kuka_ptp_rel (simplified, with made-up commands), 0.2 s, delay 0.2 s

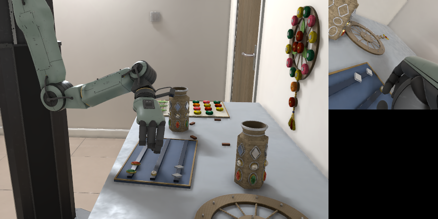R joints -41 6 107 -42 -89 51, 540 222 51, 14 -12 -98, 93 -32 17, 7, tips 22 38 129, 24 74 131, 8 53 90, -14 48 80. Torso joints 644. Camera 1261 -188 431, -82 50 -29, 52 85 1

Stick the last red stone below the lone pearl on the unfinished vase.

PTP_REL {A1 2.24, A2 -3.14, A3 3.36, A4 3.08, A5 0.67, A6 5.91}
